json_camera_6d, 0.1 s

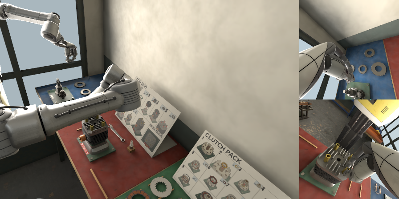R -277 74 1082, -11 81 57, -78 28 -56, 0, tips 17 38 134, 19 61 135, 7 48 68, -11 47 60. L -480 -236 1261, -11 81 58, -40 49 -77, 0, tips 19 -44 122, 20 -57 124, 7 -47 74, -11 -45 65. Base. Camera 1757, 11 -81 -58
{"right": {"position": [-0.277, 0.074, 1.082], "rotation": [0.614, 0.510, -0.603, -0.781, 0.281, -0.557], "gripper": 0.000, "thumb": [0.017, 0.038, 0.134], "index": [0.019, 0.061, 0.135], "middle": [0.007, 0.048, 0.068], "ring": [-0.011, 0.047, 0.060]}, "left": {"position": [-0.480, -0.236, 1.261], "rotation": [0.910, 0.314, -0.272, -0.401, 0.494, -0.771], "gripper": 0.000, "thumb": [0.019, -0.044, 0.122], "index": [0.020, -0.057, 0.124], "middle": [0.007, -0.047, 0.074], "ring": [-0.011, -0.045, 0.065]}, "base": [0.000, 0.000, 0.000]}

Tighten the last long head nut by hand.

{"right": {"position": [-0.277, 0.074, 1.081], "rotation": [0.585, 0.517, -0.625, -0.803, 0.265, -0.534], "gripper": 0.000, "thumb": [0.023, 0.078, 0.112], "index": [0.025, 0.023, 0.112], "middle": [0.007, 0.048, 0.068], "ring": [-0.011, 0.046, 0.061]}, "left": {"position": [-0.480, -0.236, 1.261], "rotation": [0.910, 0.315, -0.271, -0.401, 0.494, -0.771], "gripper": 0.000, "thumb": [0.019, -0.046, 0.121], "index": [0.020, -0.055, 0.123], "middle": [0.007, -0.047, 0.074], "ring": [-0.010, -0.045, 0.066]}, "base": [0.000, 0.000, 0.000]}
